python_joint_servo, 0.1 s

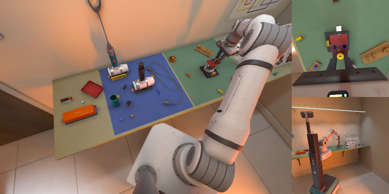R joints -2 57 63 0 60 -137, 756 26 108, 0 0 -100, 66 75 0, 23. Torso joints 528. Base. Head 28 63. Camera -20 179 739, 40 21 -89, 47 -88 0
arm.servo_j([-0.038, 0.996, 1.099, 0.001, 1.045, -2.385])
arm.gripper.move(0.023)
torso.move(0.528)
base.move(0.000, 0.000, 0.000)
head.move(0.484, 1.099)

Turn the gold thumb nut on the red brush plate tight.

arm.servo_j([-0.040, 0.997, 1.097, 0.000, 1.045, -1.843])
arm.gripper.move(0.000)
